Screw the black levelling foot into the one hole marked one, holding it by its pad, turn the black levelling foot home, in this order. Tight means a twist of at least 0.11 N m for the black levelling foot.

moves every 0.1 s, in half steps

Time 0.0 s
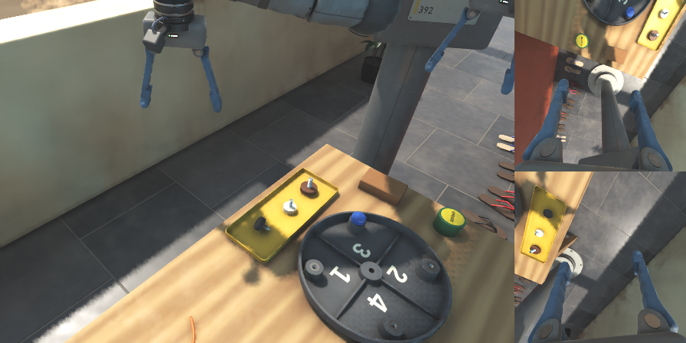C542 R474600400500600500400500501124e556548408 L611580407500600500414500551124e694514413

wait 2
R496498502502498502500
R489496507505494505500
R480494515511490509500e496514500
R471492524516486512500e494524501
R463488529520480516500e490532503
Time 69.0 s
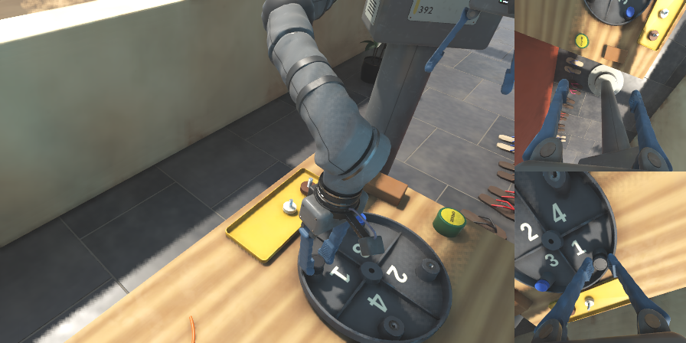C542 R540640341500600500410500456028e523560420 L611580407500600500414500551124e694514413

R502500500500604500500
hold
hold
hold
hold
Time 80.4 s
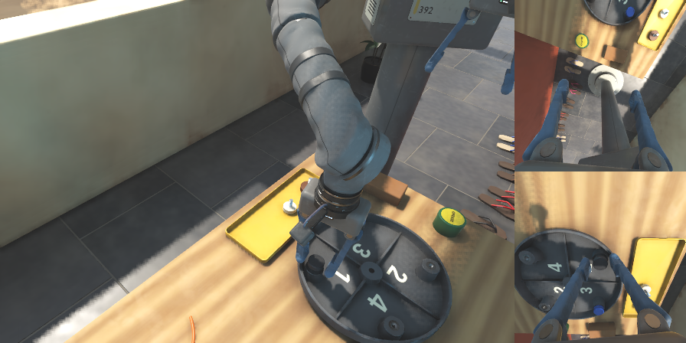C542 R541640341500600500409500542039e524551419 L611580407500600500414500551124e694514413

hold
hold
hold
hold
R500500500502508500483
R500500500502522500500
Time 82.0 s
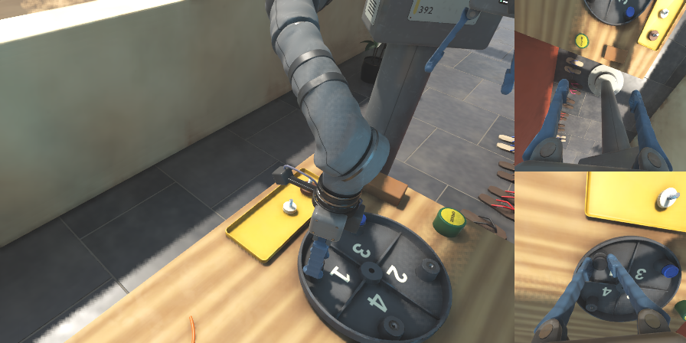C542 R540640340500600500548500588028e524553419 L611580407500600500414500551124e694514413

R500500502500648500500
R500500502500648500500
R500500502502648500500
R500500502502648500500
R500500502502648500500
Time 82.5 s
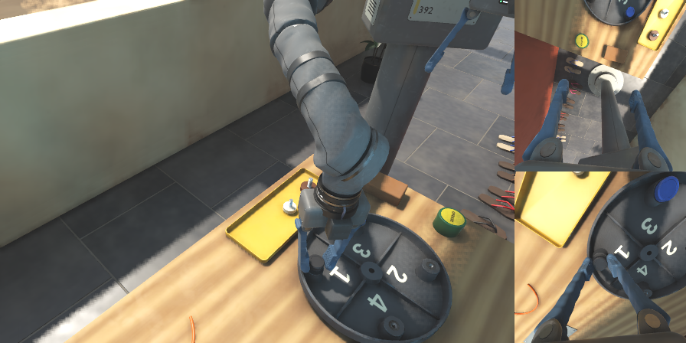C542 R540641340500600500600500502028e523555419 L611580407500600500414500551124e694514413

R500500502500648500500
R500500502500650500500
R500500502500650500500
R502500502502648500500
R502500502502648500500
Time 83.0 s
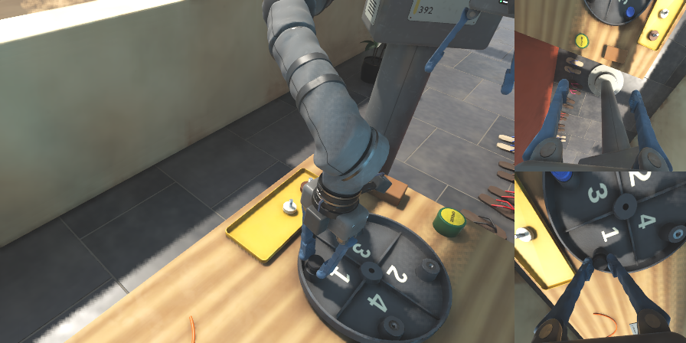C542 R540641340500600500552500415028e523556420 L611580407500600500414500551124e694514413

R502500502502648500500
R502500502500648500500
R502500502500648500500
R502500502500648500500
R502500500502648500500
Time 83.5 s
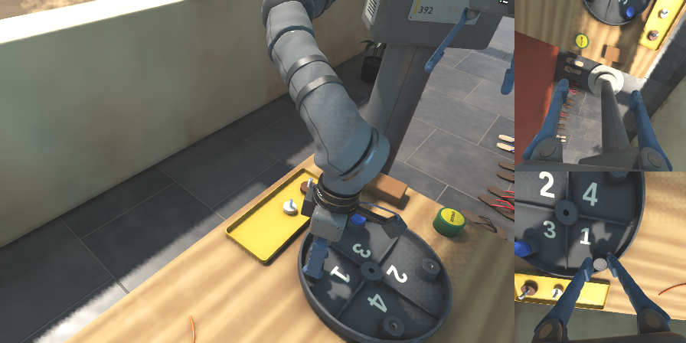C542 R540641340500600500453500412028e522558420 L611580407500600500414500551124e694514413

R502500500500648500500
R502500500500648500500
R502500500500640500500
R500500500500602500500
R500500500500558500500
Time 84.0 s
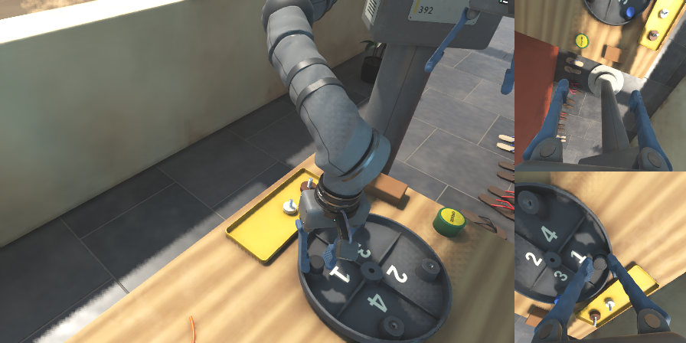C542 R540641340500600500401500490028e523560420 L611580407500600500414500551124e694514413

hold
hold
hold
hold
R500500500500498500511
R500500500500492500500
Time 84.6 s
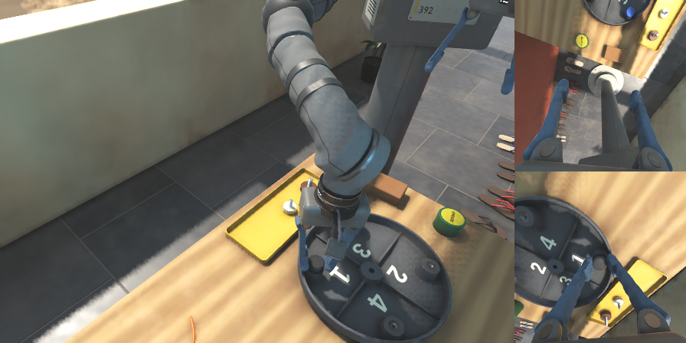C542 R540641340500600500400500499028e523561420 L611580407500600500414500551124e694514413

R500500500500476500500
R500500500500452500500
R500500500500418500500
R500500500500386498500
R500498500500366498500
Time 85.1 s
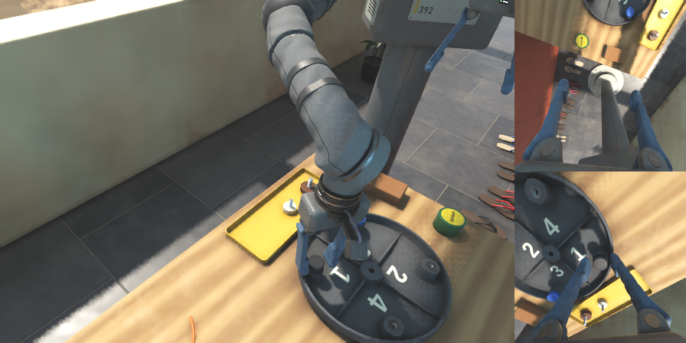C542 R540641340500600500408500461039e523560420 L611580407500600500414500551124e694514413

R500498500500358500500
R500498500500356500500
R500500500500356500500
R500500500500356500500
R500500500500356500500
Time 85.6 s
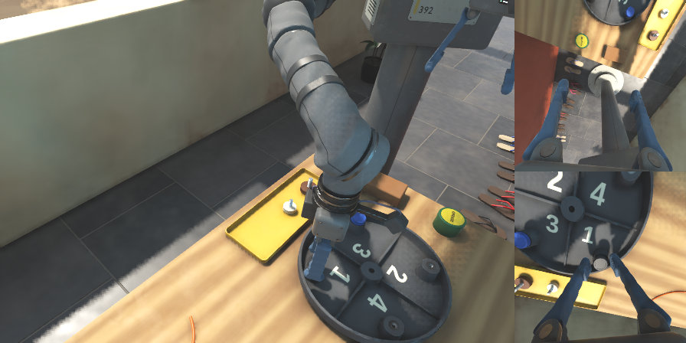C542 R540641341500600500483500401039e523558420 L611580407500600500414500551124e694514413

R500500500500356500500
R500500500500356500500
R500500500500356500500
R500500500500356500500
R500500500500354500500
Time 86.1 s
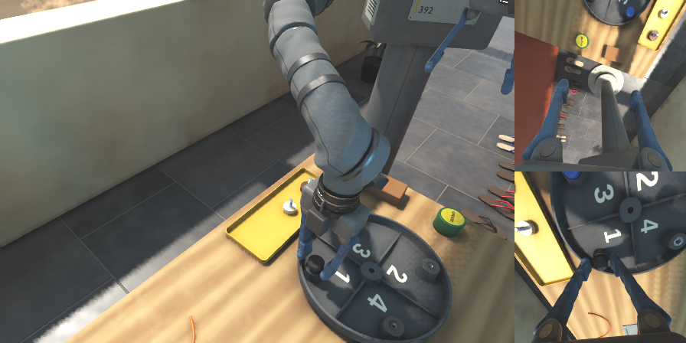C542 R540641341500600500575500433039e523556420 L611580407500600500414500551124e694514413

R500500500500354500500
R500500500500356498500
R500500500500356498500
R500500500500356500500
R500500500500356500500
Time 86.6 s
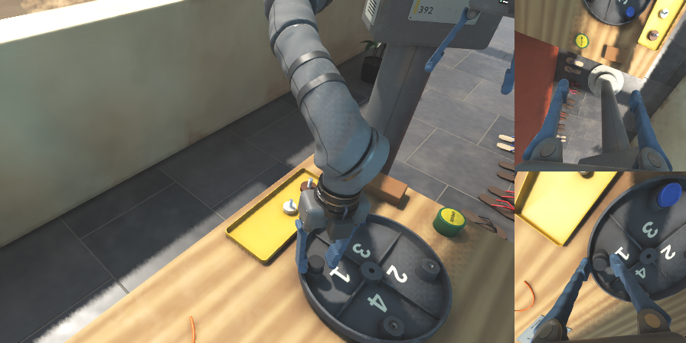C542 R540641340500600500596500528039e523554419 L611580407500600500414500551124e694514413

R500500500500356500500
R500500500500356500500
R500500500500356500500
R500500500500354500500
R500500500500354500500
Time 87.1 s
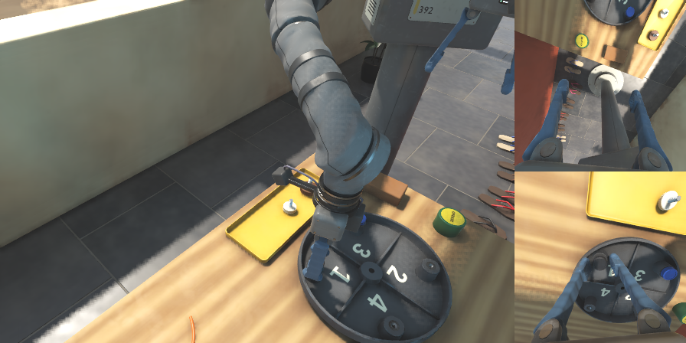C542 R540641341500600500526500596039e523553419 L611580407500600500414500551124e694514413

R500500500500356500500
R500500500500356500500
R500500500502356500500
R500500500502356500500
R500500500502362500500
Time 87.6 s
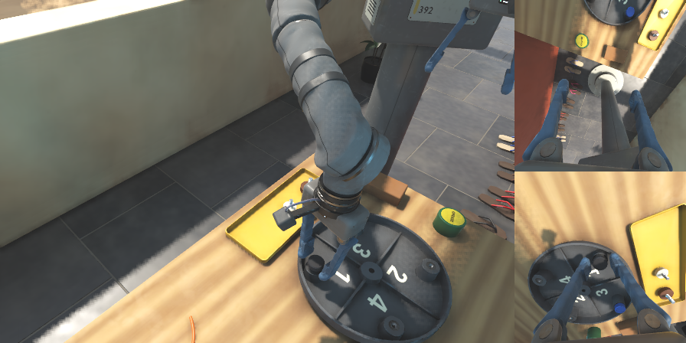C542 R541641340500600500432500573039e524552419 L611580407500600500414500551124e694514413

R500500500500400500500
R500500500500444500500
hold
hold
hold
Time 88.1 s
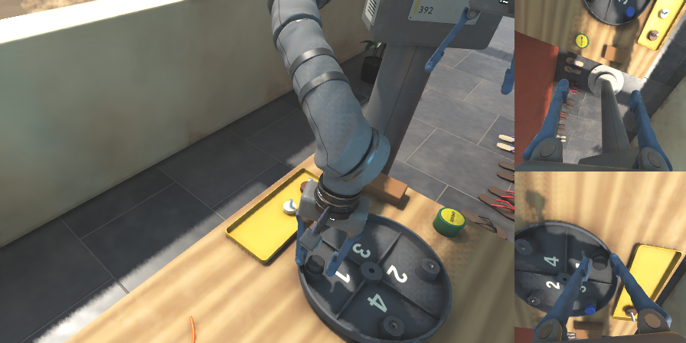C542 R540641340500600500407500537039e524551419 L611580407500600500414500551124e694514413

hold
R500500500500508500483
R500500500500522500500
R500500500500560500500
R500500500500600500500
R500500500500630500500
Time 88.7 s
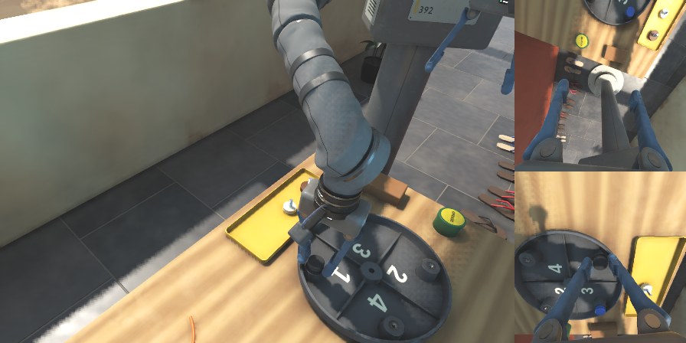C542 R540641340500600500420500560029e524552419 L611580407500600500414500551124e694514413

R500500500500642500500
R500500500500646500500
R500500500500648500500
R500500500500650500500
R500500500500650500500
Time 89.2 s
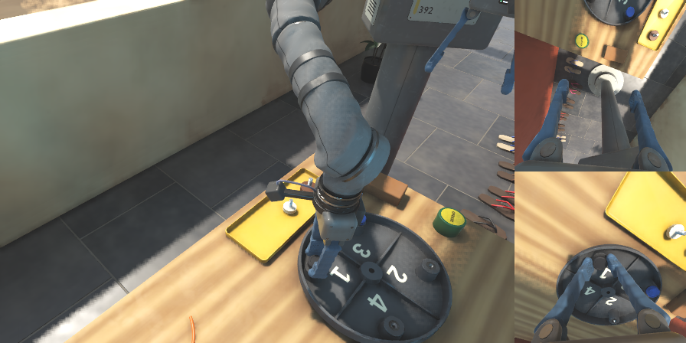C542 R541641340500600500509500600028e524553419 L611580407500600500414500551124e694514413

R500500500500648500500
R500500502500648500500
R500500502500648500500
R500500502500648500500
R500500502502648500500
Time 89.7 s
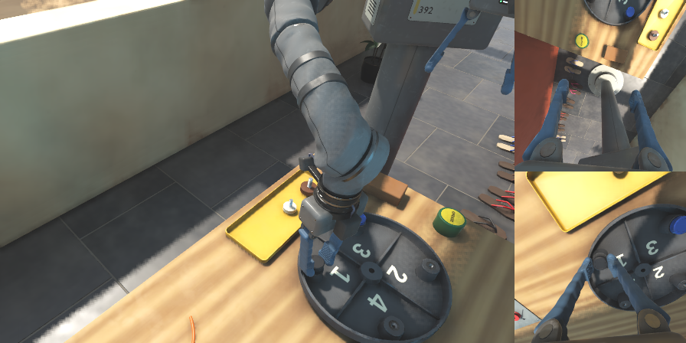C542 R540641340500600500590500543028e523554419 L611580407500600500414500551124e694514413

R500500502502648500500
R500500502502648500500
R500500502500648500500
R500500502500648500500
R500500502500648500500
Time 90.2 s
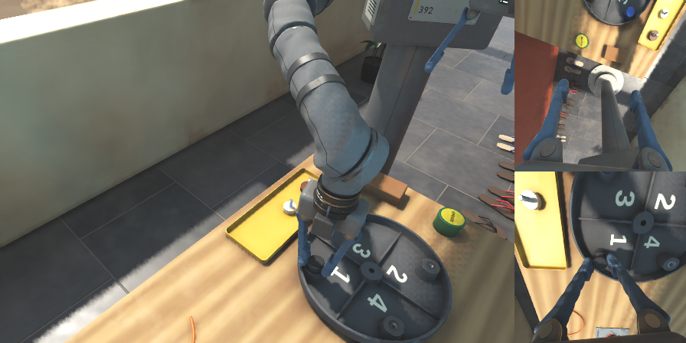C542 R540641340500600500576500435028e523556420 L611580407500600500414500551124e694514413

R502500502502650500500
R502500502502648500500
R502500502502648500500
R502500502500648500500
R502500502500648500500
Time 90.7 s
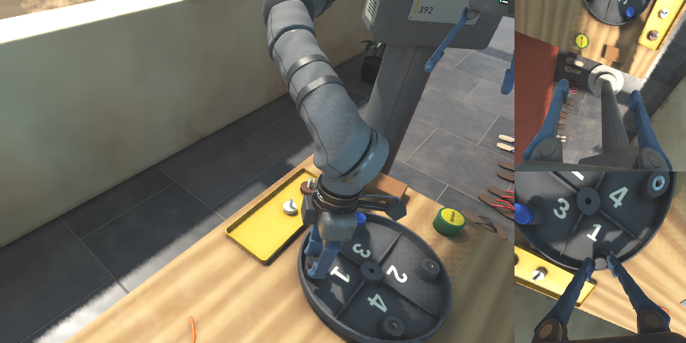C542 R540641340500600500493500400028e523558420 L611580407500600500414500551124e694514413

R502500502500648500500
R502500500500648500500
R502500500500648500500
R502500500500648500500
R502500500500642500500
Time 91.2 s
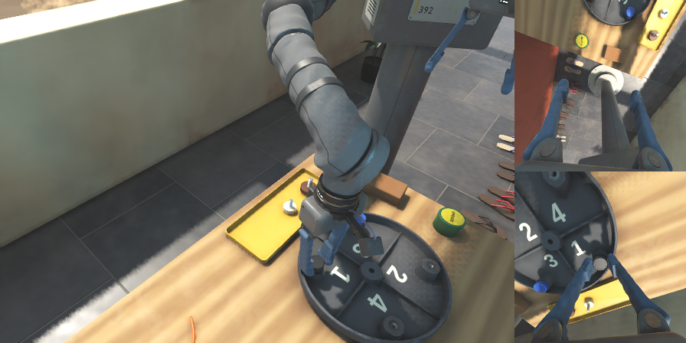C542 R540641340500600500410500456028e522560420 L611580407500600500414500551124e694514413

R502500500500602500500
R500500500500558500500
hold
hold
hold
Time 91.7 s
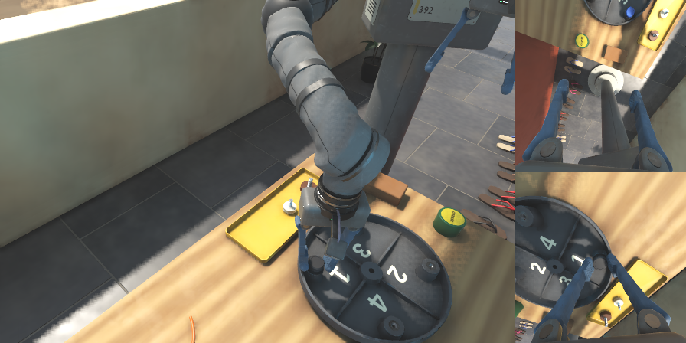C542 R540641340500600500400500500028e522561421 L611580407500600500414500551124e694514413

hold
R500500500500498500511
R500500500500492500500
R500500500500474500500
R500500500500452500500
R500500500500418500500
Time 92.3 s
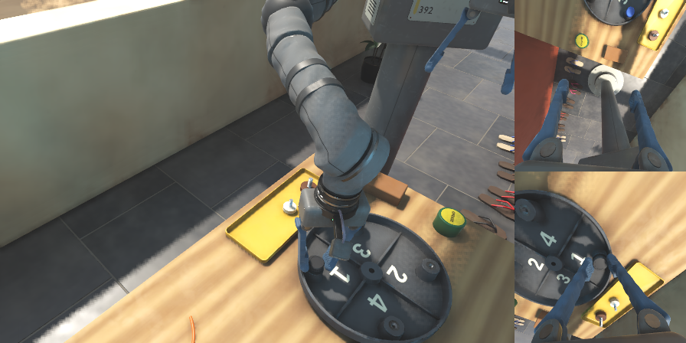C542 R540641340500600500401500488029e522561421 L611580407500600500414500551124e694514413

R500500500500388500500
R500500500500368500500
R500500500500358500500
R500498498500356500500
R500498500500356500500
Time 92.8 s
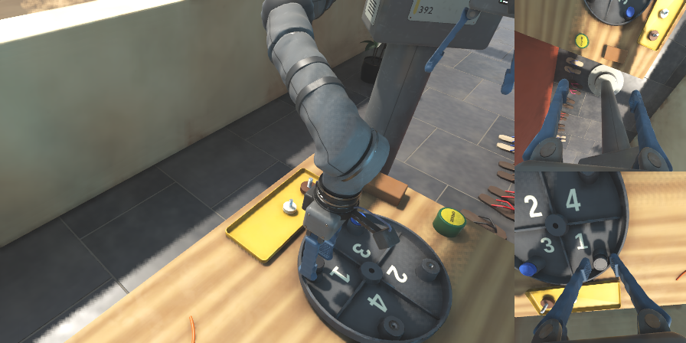C542 R540641340500600500445500416039e522559420 L611580407500600500414500551124e694514413

R500500500500356500500
R500500500500356500500
R500500500500354500500
R502500500500354500500
R500500500500354500500
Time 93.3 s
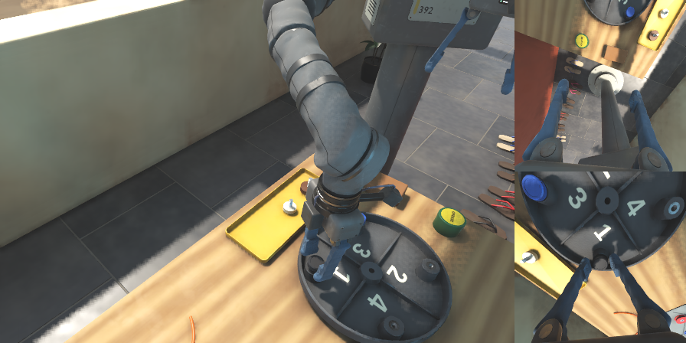C542 R540641340500600500543500410039e523557420 L611580407500600500414500551124e694514413

R500500500500356500500
R500500500500356500500
R500500500500356500500
R500500500500356500500
R500500500500356500500
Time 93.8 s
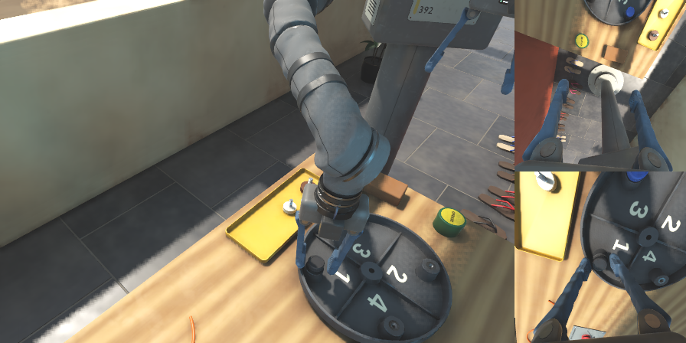C542 R541641340500600500599500488039e523555419 L611580407500600500414500551124e694514413

R500500500500356500500
R500500500500356500500
R500500500500356500500
R500500500500356500500
R500500500500354500500
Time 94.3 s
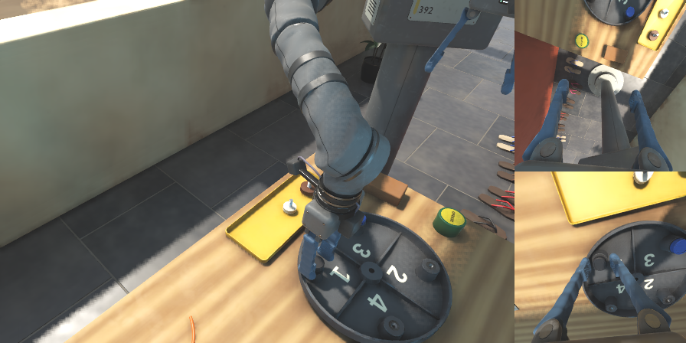C542 R541641341500600500562500578039e523553419 L611580407500600500414500551124e694514413

R498500500500354500500
R500500500502356500500
R500500500502356500500
R500500500500356500500
R500500500500356500500
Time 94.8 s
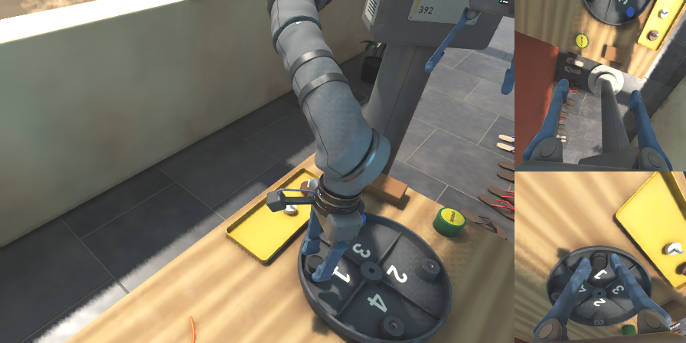C542 R540641340500600500457500590039e524552419 L611580407500600500414500551124e694514413

R500500500500356500500
R500498500500362500500
R500500500500400500500
R500500500500444500500
hold
